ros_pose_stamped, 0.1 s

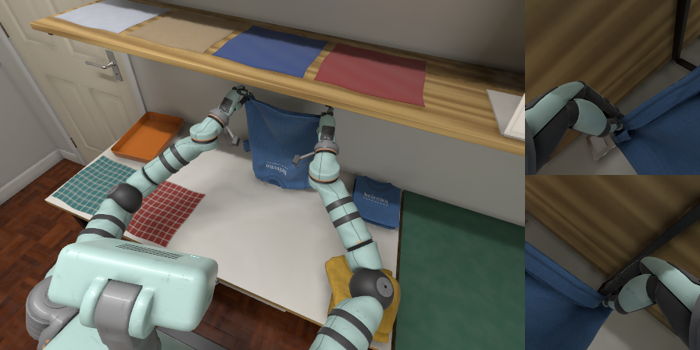R 799 -110 1183, 94 20 -26, 26 5 97, 0, tips 9 33 104, 18 40 105, 3 43 106. L 799 141 1183, 95 -20 -26, -25 5 -97, 0, tips 11 -34 104, 18 -42 105, 4 -39 105. Base. Camera 103 -170 1641, 64 22 -74, 38 -92 5
right_pose: {position: {x: 0.7994, y: -0.1096, z: 1.1827}, orientation: {x: 0.500, y: 0.617, z: 0.473, w: 0.382}}
right_gripper: {position: 0.0000}
right_thumb: {thumb_x: 0.0094, thumb_y: 0.0327, thumb_z: 0.1041}
right_index: {index_x: 0.0184, index_y: 0.0404, index_z: 0.1049}
right_middle: {middle_x: 0.0027, middle_y: 0.0429, middle_z: 0.1062}
left_pose: {position: {x: 0.7988, y: 0.1414, z: 1.1826}, orientation: {x: -0.500, y: 0.616, z: -0.471, w: 0.385}}
left_gripper: {position: 0.0000}
left_thumb: {thumb_x: 0.0109, thumb_y: -0.0344, thumb_z: 0.1042}
left_index: {index_x: 0.0184, index_y: -0.0421, index_z: 0.1055}
left_middle: {middle_x: 0.0037, middle_y: -0.0388, middle_z: 0.1049}
base: {forward: 0.0000, left: 0.0000, turn_left: 0.000}

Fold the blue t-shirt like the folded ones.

right_pose: {position: {x: 0.7905, y: -0.1101, z: 1.1798}, orientation: {x: 0.503, y: 0.620, z: 0.468, w: 0.378}}
right_thumb: {thumb_x: 0.0188, thumb_y: 0.0704, thumb_z: 0.0800}
right_index: {index_x: 0.0146, index_y: 0.0148, index_z: 0.0881}
right_middle: {middle_x: 0.0041, middle_y: 0.0283, middle_z: 0.0963}
left_pose: {position: {x: 0.7900, y: 0.1412, z: 1.1796}, orientation: {x: -0.503, y: 0.619, z: -0.467, w: 0.381}}
left_thumb: {thumb_x: 0.0187, thumb_y: -0.0721, thumb_z: 0.0789}
left_index: {index_x: 0.0142, index_y: -0.0143, index_z: 0.0882}
left_middle: {middle_x: 0.0046, middle_y: -0.0259, middle_z: 0.0965}
